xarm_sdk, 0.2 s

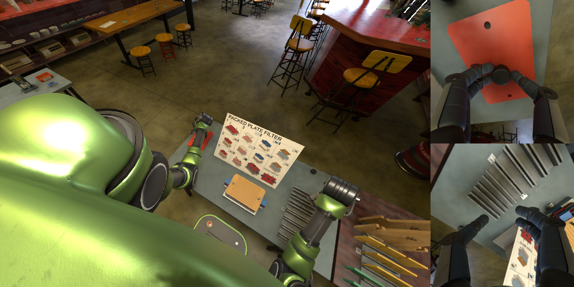R 466 -282 191, 0 0 -100, -76 64 -1, 46, tips 0 -32 145, 12 30 147, -12 31 147. L 559 455 39, 0 0 -100, 26 97 0, 28, tips 0 23 146, 12 -22 147, -12 -22 147. Base. Camera 93 38 881, 47 29 -84, 53 -85 0
right.set_servo_cartesian([466.2, -282.1, 190.5, -179.7, 0.0, -130.1])
right.set_gripper_position(309)
right.move_thumb(0.0, -32.3, 145.5)
right.move_index(11.5, 30.5, 146.7)
right.move_middle(-11.5, 30.7, 146.8)
left.set_servo_cartesian([558.6, 454.8, 39.4, 179.8, 0.0, 164.8])
left.set_gripper_position(189)
left.move_thumb(0.0, 22.8, 145.6)
left.move_index(11.5, -22.3, 146.6)
left.move_middle(-11.5, -22.4, 146.6)
base.move(0.0, 0.0, 0.0)

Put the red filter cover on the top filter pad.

right.set_servo_cartesian([466.4, -282.1, 190.4, -179.7, -0.1, -130.1])
right.move_thumb(0.0, -31.9, 145.8)
right.move_index(11.5, 30.6, 146.6)
right.move_middle(-11.5, 31.1, 146.8)
left.set_servo_cartesian([558.7, 454.5, 42.2, 179.8, -0.1, 164.8])
left.set_gripper_position(63)
left.move_thumb(0.0, 5.0, 138.5)
left.move_index(11.5, -9.0, 141.9)
left.move_middle(-11.5, -8.3, 141.9)
